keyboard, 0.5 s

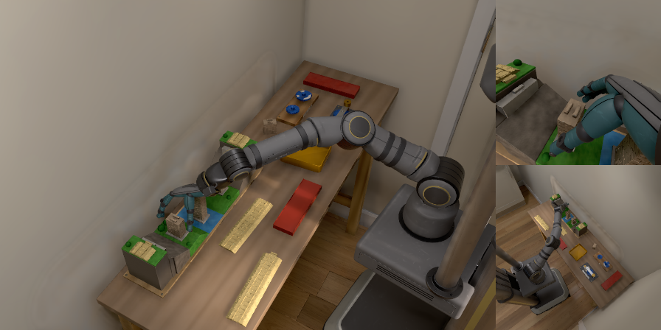R -200 1004 804, -31 79 -53, -87 0 50, 78, tips 13 -6 105, 18 85 105, 3 84 106. Base. Camera 1095, -1 71 70, 100 2 0

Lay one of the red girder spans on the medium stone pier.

> d3 r30 w4 e1 z2 index 0 1 0
